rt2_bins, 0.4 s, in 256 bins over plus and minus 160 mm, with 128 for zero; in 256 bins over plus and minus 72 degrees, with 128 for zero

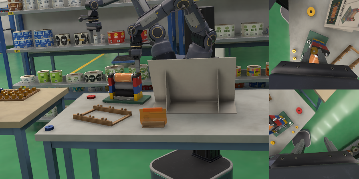R 428 -374 322, 0 0 -100, 0 -100 0, 70. L 413 21 178, 0 -1 -100, 71 71 -1, 25. Base. Camera 1567 1494 565, -58 -77 -26, -78 62 -8

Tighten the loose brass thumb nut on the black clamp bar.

0 128 128 128 128 128 128 92 128 128 128 128 128 129 161 128 128 128
